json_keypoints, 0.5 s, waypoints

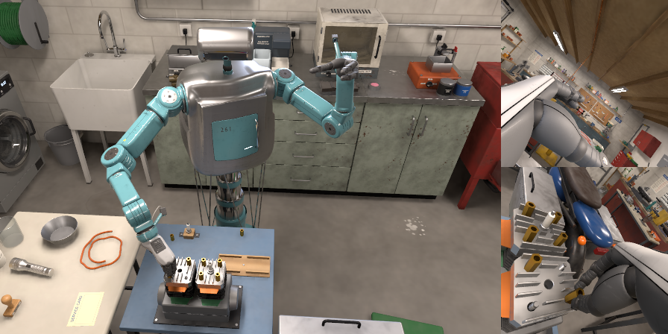R 584 -393 989, 0 0 -100, 94 35 0, 1, tips 12 35 125, 19 58 126, 7 45 69. L 512 152 1552, 27 -96 5, -92 -28 -27, 96, tips 15 12 123, 21 -106 124, 4 -106 125. Base. Camera 1383 -418 2015, -73 28 -62, 36 93 0
{"right": {"points": [583.9, -392.9, 1108.7, 574.4, -396.3, 988.7, 594.0, -388.8, 988.8], "thumb": [12.0, 35.3, 125.2], "index": [19.0, 57.9, 125.6], "middle": [6.9, 44.6, 69.4]}, "left": {"points": [479.3, 266.9, 1545.7, 458.3, 135.6, 1536.6, 565.5, 167.6, 1567.4], "thumb": [15.1, 11.9, 123.1], "index": [21.2, -105.6, 124.3], "middle": [4.1, -106.1, 125.3]}, "base": [0.0, 0.0, 0.000]}

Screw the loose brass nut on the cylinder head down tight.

{"right": {"points": [583.1, -392.6, 1109.3, 570.7, -397.8, 989.2, 597.0, -387.9, 989.4], "thumb": [16.8, 30.1, 124.4], "index": [15.3, 64.0, 124.7], "middle": [6.9, 44.6, 68.6]}, "left": {"points": [479.1, 266.8, 1546.2, 458.2, 135.5, 1537.2, 565.3, 167.6, 1568.1]}, "base": [-0.3, 0.4, 0.000]}
